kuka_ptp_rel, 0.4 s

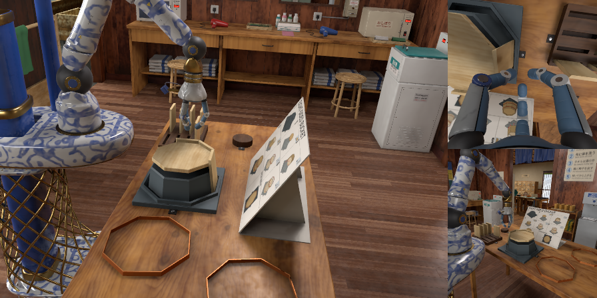R joints -8 16 -16 117 1 48 -65, 440 -56 157, -3 -6 -100, 54 84 -7, 24, tips 0 -20 147, 17 10 147, -17 10 146. Torso joints 506. Base. Camera 451 -1262 684, 8 89 -45, 100 -6 5

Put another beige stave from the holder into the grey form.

PTP_REL {A1 -14.23, A2 2.54, A3 -4.78, A4 -2.79, A5 7.08, A6 1.00, A7 46.98}
GRIP(24.1)
